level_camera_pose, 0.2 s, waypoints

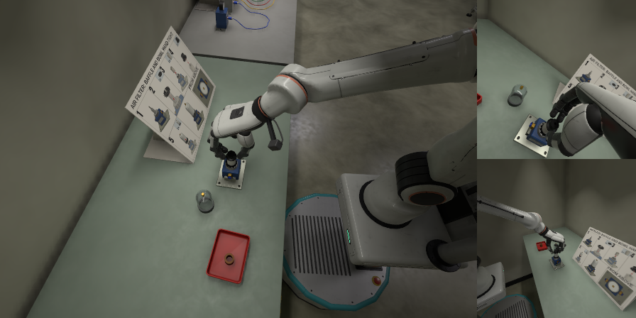R -12 592 389, 2 100 0, -98 2 20, 32, tips 21 40 176, 34 93 178, 8 93 178, -14 57 94, -30 56 84. Base. Camera 722, 1 85 53, 100 -1 0
R497648347502600500402502520032t500500500i500500500m500500500r500500500l500500500 B500500500

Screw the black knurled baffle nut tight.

R497648347501600500400501506032m500499500
